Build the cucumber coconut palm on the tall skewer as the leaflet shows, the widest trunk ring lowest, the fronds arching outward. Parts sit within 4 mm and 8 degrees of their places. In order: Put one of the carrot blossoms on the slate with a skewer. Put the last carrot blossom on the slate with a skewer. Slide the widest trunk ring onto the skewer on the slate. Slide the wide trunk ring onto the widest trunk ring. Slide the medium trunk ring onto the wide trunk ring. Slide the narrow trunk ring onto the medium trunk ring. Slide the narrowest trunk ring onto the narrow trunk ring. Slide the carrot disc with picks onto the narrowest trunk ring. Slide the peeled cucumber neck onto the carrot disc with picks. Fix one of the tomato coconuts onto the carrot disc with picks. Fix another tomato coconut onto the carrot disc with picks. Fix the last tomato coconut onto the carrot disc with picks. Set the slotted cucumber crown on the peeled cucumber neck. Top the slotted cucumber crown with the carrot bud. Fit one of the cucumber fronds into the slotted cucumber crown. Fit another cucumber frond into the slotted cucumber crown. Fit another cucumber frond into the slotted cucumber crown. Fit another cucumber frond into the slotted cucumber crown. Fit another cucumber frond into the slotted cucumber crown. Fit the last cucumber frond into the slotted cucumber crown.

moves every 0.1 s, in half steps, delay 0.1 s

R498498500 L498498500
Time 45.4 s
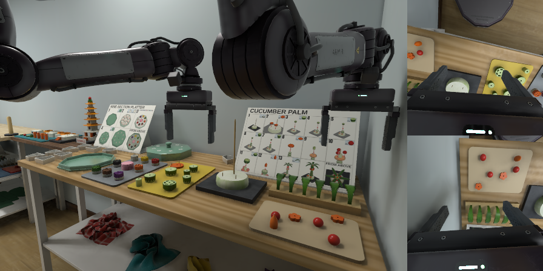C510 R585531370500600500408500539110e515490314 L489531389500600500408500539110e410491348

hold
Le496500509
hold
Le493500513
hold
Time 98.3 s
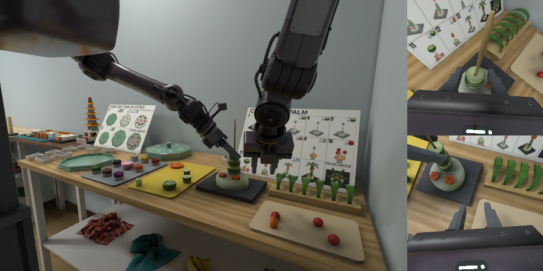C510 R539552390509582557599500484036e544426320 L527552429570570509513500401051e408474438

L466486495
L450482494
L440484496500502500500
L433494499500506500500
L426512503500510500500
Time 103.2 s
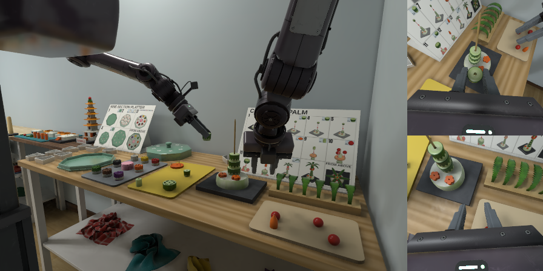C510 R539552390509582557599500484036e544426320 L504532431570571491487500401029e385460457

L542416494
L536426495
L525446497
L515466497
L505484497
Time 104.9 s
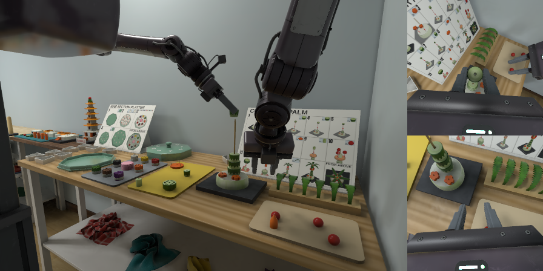C510 R539552390509582557599500484036e544426320 L526515429570571491487500401029e405451452

L496524499
L496530499
L498548500
L498566502
L498576502
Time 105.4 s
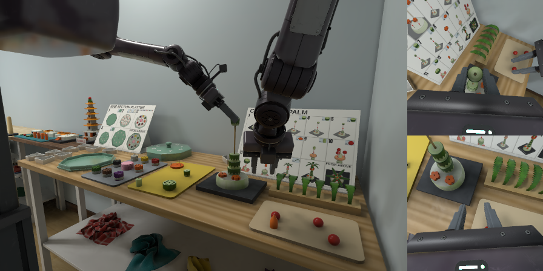C510 R539552390509582557599500484036e544426320 L527523428570571490487500401029e406455450

L496576501
L496570501
L496558501
L498540502
L498524502
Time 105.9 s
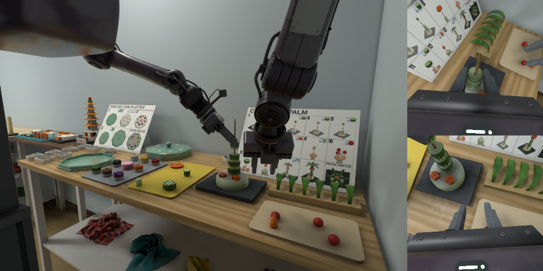C510 R539552390509582557599500484036e544426320 L527543428570571490486500401029e408464444

L496510501
hold
hold
L498498502500500500516
hold
hold
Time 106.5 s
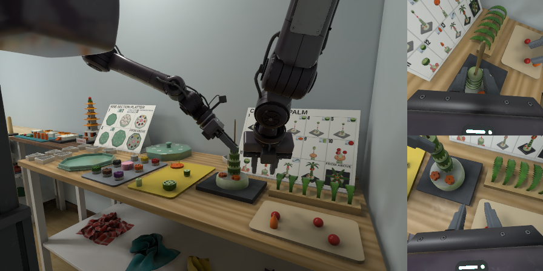C510 R539552390509582557599500484036e544426320 L527546428570571490486500401029e409466443

hold
L495496497
L484492497
L471488500
L454482505
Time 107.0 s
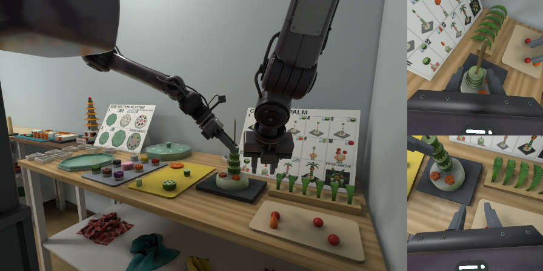C510 R539552390509582557599500484036e544426320 L525546429570571490487500401045e407466444

L439482510
L429496518
L427516528
L423534538
L418546543500500498496
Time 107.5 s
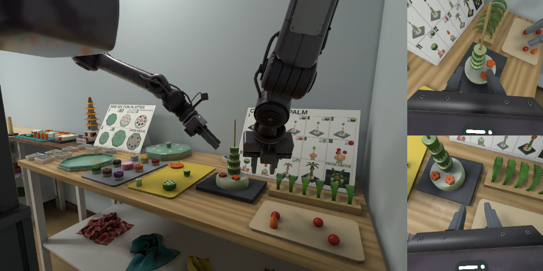C510 R539552390509582557599500484036e544426320 L509545433570571491487500401045e393464453

L413552546
L416550544
L420546543
L431540537
L450530527
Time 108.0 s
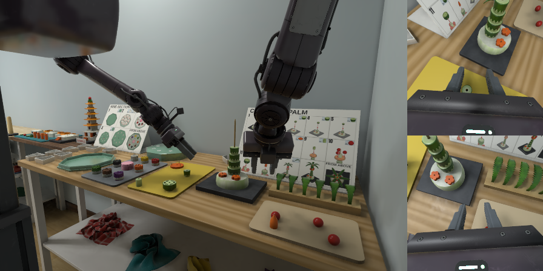C510 R539552390509582557599500484036e544426320 L487558446570570491487500401041e375467455

L468518516
L484508507
hold
hold
hold
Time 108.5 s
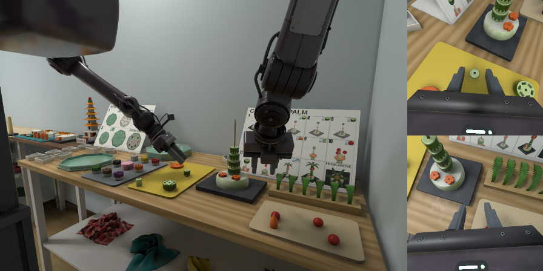C510 R539552390509582557599500484036e544426320 L480563450570570491487500401041e371467455

L504504499
L511514496
L513524495
L513530495
L509530498
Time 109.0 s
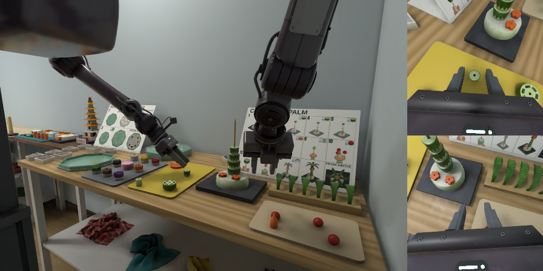C510 R539552390509582557599500484036e544426320 L483567449570571491487500401041e374470454

L502528498
L498524500
L496518499
L498510498
hold
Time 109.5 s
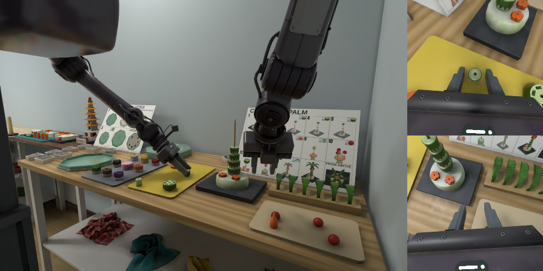C510 R539552390509582557599500484036e544426320 L484574449570571491487500401041e378474450

L498498500
L498498500500500500481
hold
hold
hold
hold
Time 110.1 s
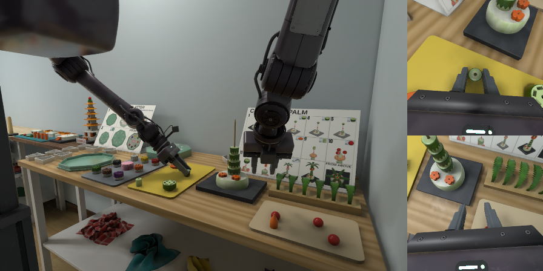C510 R539552390509582557599500484036e544426320 L484574449570571491487500401026e378474450

L496498499
hold
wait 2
L498486500
L500470498
L510448492
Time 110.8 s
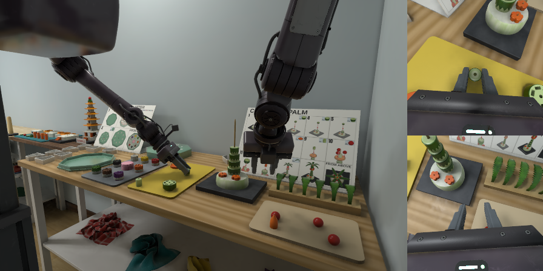C510 R539552390509582557599500484036e544426320 L484572449570571491487500401025e378474451

L522432482
L535418476
L547410471
L549408467e529458516
L549410467e534460513
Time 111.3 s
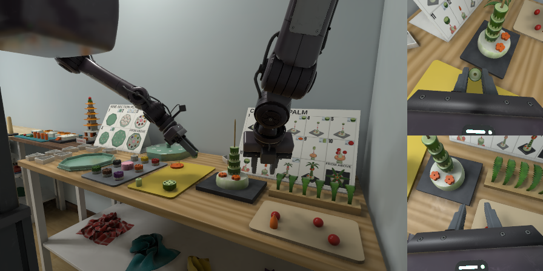C510 R539552390509582557599500484036e544426320 L493552444570570491487500401025e378466455

L547410467
L547408467
L547408469
L549410467
L547416469
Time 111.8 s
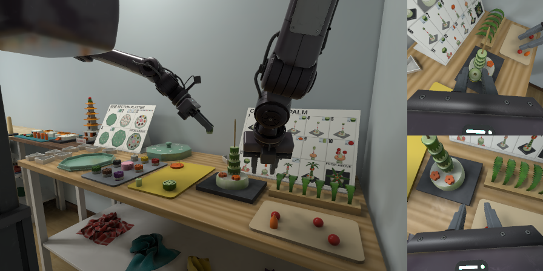C510 R539552390509582557599500484036e544426320 L507527435570571491487500401025e386455458

L540424473
L526444481
L515466489
L503484495
hold
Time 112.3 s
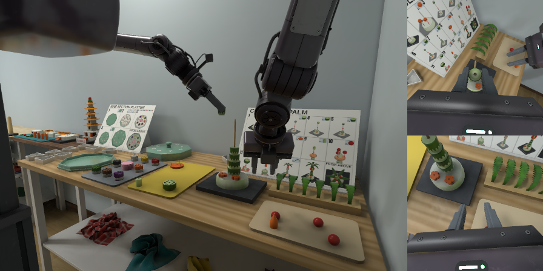C510 R539552390509582557599500484036e544426320 L516512430570571491487500401025e395448457

hold
hold
L511500496
L524502495
L536504493
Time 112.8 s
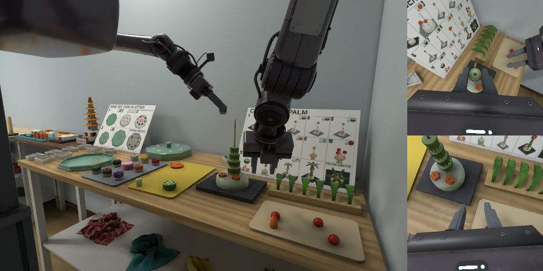C510 R539552390509582557599500484036e544426320 L518512430570571491487500401025e396448457

L544504493
L536508493
L522514494
L507518497
L498520500
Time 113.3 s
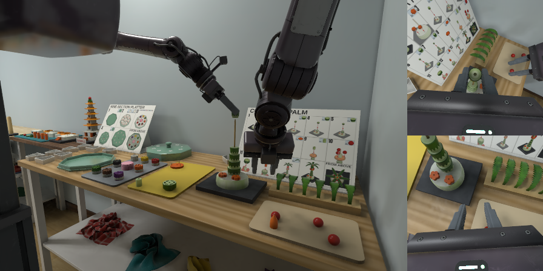C510 R539552390509582557599500484036e544426320 L527516428570571491487500401025e406449452

L496528499
L496538497
L496558499
L498572500
L498570500
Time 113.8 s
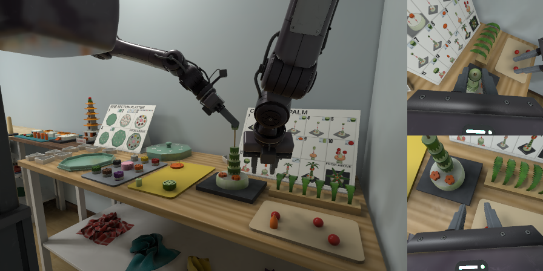C510 R539552390509582557599500484036e544426320 L527528428570571491487500401025e407455450

L496558501
L496542501
L496526499
L496512499
hold
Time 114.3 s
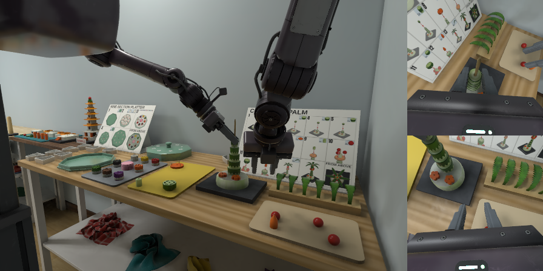C510 R539552390509582557599500484036e544426320 L527540428570571491487500401025e408462446

hold
hold
L496498499502500500516
hold
L496498499500500500500
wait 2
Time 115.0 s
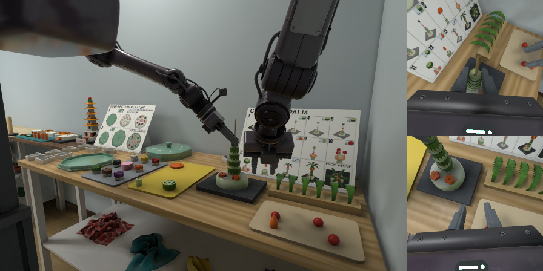C510 R539552390509582557599500484036e544426320 L527541428570571491487501401031e408462446

hold
L492494498
L480490500
L462486505
L443480509
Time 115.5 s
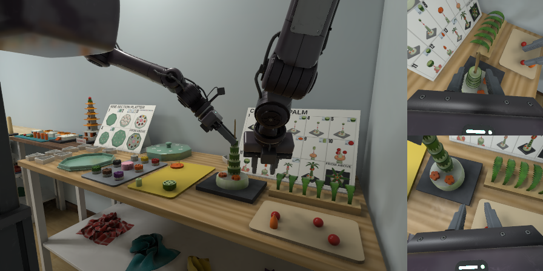C510 R539552390509582557599500484036e544426320 L524539429570571491487500401041e407461447

L435486518500492500500
L436502532500478502500
L438522547500464502500
L434536564499450504500
L428544573499440504532
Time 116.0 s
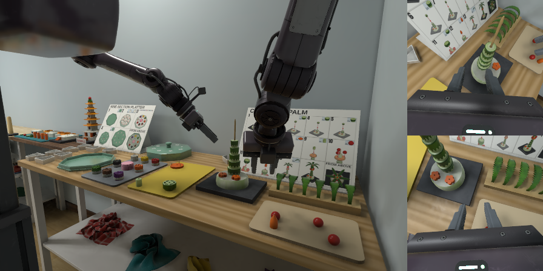C510 R539552390509582557599500484036e544426320 L507541438570572505507500400041e392461454

L425546579499438504500
L421548578499438504500
L422548576499438504500
L420548576499436504500
L420546576497436504500
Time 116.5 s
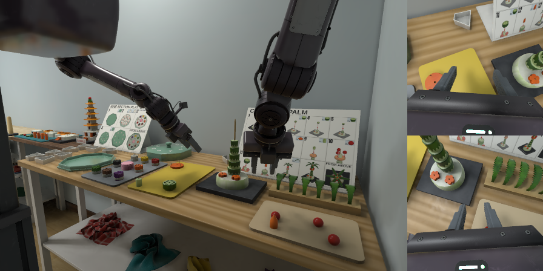C510 R539552390509582557599500484036e544426320 L487554459552575541562500421073e380470452

L425544569498442502500
L433538560498450502500
L446530546500460502500
L462518529500472502500
L481508514500486500500
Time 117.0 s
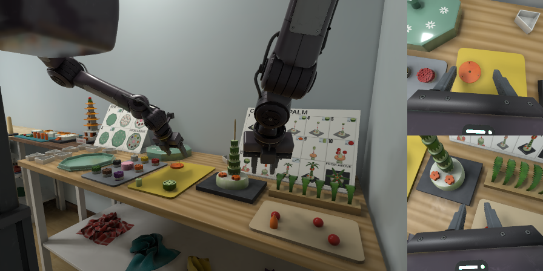C510 R539552390509582557599500484036e544426320 L469565475527577558591501458073e376479447

L491502504
hold
L498498500500500500500
hold
hold
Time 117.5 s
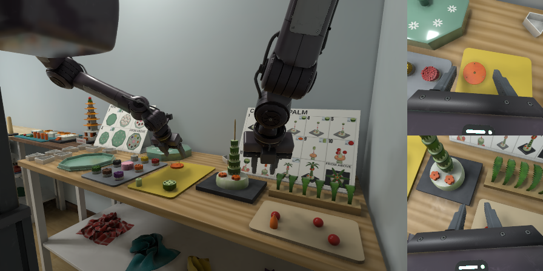C510 R539552390509582557599500484036e544426320 L468565477524577559592500462073e375480447

L501506504
L504514511
L504522513
L504528513
L502530509
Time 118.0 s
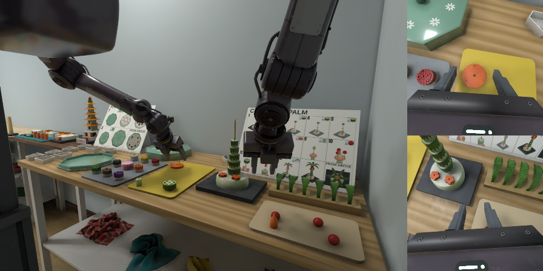C510 R539552390509582557599500484036e544426320 L469569479524577559592501462073e378480446

L500528502
L496524499
L498518498
hold
hold
